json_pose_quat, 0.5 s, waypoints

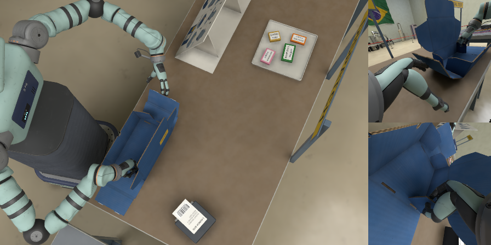R 491 -143 830, 30 -18 -94, 51 86 0, 0, tips 14 32 90, 16 43 90, 5 38 53. L 502 220 854, -25 -58 -78, -77 60 -20, 81, tips 13 15 101, 17 -92 102, 4 -93 103. Base. Camera 838 -368 2422, -11 28 -95, 98 19 -6
{"right": {"position": [0.491, -0.143, 0.830], "rotation": [0.170, 0.263, 0.949, -0.048], "gripper": 0.000, "thumb": [0.014, 0.032, 0.090], "index": [0.016, 0.043, 0.090], "middle": [0.005, 0.038, 0.053]}, "left": {"position": [0.502, 0.220, 0.854], "rotation": [0.245, 0.386, -0.860, 0.226], "gripper": 0.081, "thumb": [0.013, 0.015, 0.101], "index": [0.017, -0.092, 0.102], "middle": [0.004, -0.093, 0.103]}, "base": [0.000, 0.000, 0.000]}

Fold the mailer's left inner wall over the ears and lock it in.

{"right": {"position": [0.490, -0.144, 0.829], "rotation": [0.169, 0.263, 0.949, -0.049], "thumb": [0.018, 0.049, 0.077], "index": [0.019, 0.029, 0.079]}, "left": {"position": [0.485, 0.170, 0.865], "rotation": [0.197, 0.424, -0.851, 0.241], "thumb": [0.013, 0.017, 0.100], "index": [0.017, -0.096, 0.100], "middle": [0.004, -0.097, 0.101]}}
